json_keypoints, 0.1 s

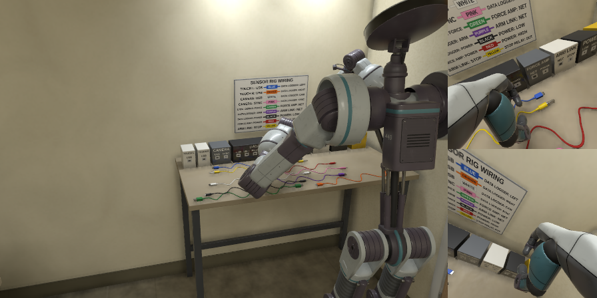R 821 -134 359, 0 0 -100, 100 0 0, 12, tips 24 34 133, 26 80 135, 8 54 93. L 729 138 56, 0 -23 -97, -100 -7 2, 12, tips 24 -34 133, 26 -80 135, 8 -54 93. Base. Camera -1092 658 817, 93 -7 -36, -8 -100 -2
{"right": {"points": [821.3, -133.8, 478.8, 805.1, -133.9, 358.8, 837.3, -133.9, 358.8], "thumb": [23.9, 34.5, 133.5], "index": [25.9, 80.3, 135.3], "middle": [8.3, 53.9, 93.0]}, "left": {"points": [728.4, 166.0, 172.4, 712.8, 136.7, 56.0, 744.7, 139.1, 55.5], "thumb": [23.9, -34.5, 133.5], "index": [25.9, -79.8, 135.4], "middle": [8.1, -53.8, 92.9]}, "base": [0.0, 0.0, 0.000]}

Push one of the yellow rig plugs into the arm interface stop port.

{"right": {"points": [821.0, -133.6, 479.1, 806.5, -133.6, 359.1, 835.5, -133.6, 359.1], "thumb": [24.9, 37.5, 131.5], "index": [26.9, 75.3, 133.3], "middle": [8.3, 53.9, 90.0]}, "left": {"points": [738.2, 155.6, 153.0, 724.7, 124.6, 36.9, 755.2, 127.1, 36.7], "thumb": [24.9, -36.4, 132.4], "index": [26.9, -76.8, 134.4], "middle": [8.1, -53.8, 91.9]}, "base": [0.0, -0.2, 0.000]}
